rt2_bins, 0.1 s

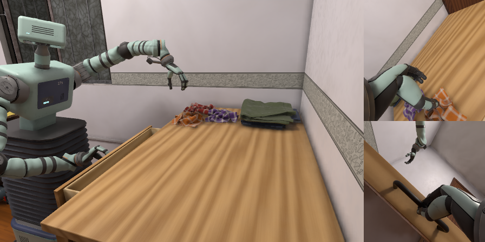R 519 -121 709, 94 9 -34, 34 3 94, 0, tips 13 35 103, 17 42 104, 3 39 102. L 751 128 973, 0 -1 -100, -98 21 0, 52, tips 12 -7 104, 17 -72 105, 3 -71 105. Base. Camera 1120 -869 1160, -32 90 -31, 95 32 -4

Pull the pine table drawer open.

0 120 128 128 128 128 128 255 128 128 128 128 128 128 128 128 128 128 128 128 128 128 128 90 128 128 128 128 128 128 128 128 128 128 128 128
